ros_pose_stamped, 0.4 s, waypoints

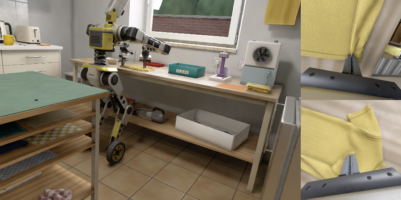R 449 -91 809, 32 21 -92, 54 -84 0, 3. L 386 136 800, -17 -1 -99, -99 -1 17, 2. Base. Camera -1413 -1326 1121, 82 50 -28, 54 -84 8
right_pose: {position: {x: 0.4485, y: -0.0914, z: 0.8089}, orientation: {x: -0.940, y: -0.279, z: -0.188, w: 0.055}}
right_gripper: {position: 0.0028}
left_pose: {position: {x: 0.3864, y: 0.1360, z: 0.8002}, orientation: {x: 0.709, y: -0.700, z: -0.058, w: 0.061}}
left_gripper: {position: 0.0024}
base: {forward: 0.0000, left: 0.0000, turn_left: 0.000}

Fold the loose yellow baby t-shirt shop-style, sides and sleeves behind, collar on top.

right_pose: {position: {x: 0.4487, y: -0.0914, z: 0.8088}, orientation: {x: -0.941, y: -0.275, z: -0.188, w: 0.054}}
right_gripper: {position: 0.0009}
left_pose: {position: {x: 0.3877, y: 0.1354, z: 0.7961}, orientation: {x: 0.711, y: -0.701, z: -0.038, w: 0.041}}
left_gripper: {position: 0.0167}
base: {forward: -0.0006, left: 0.0000, turn_left: 0.000}
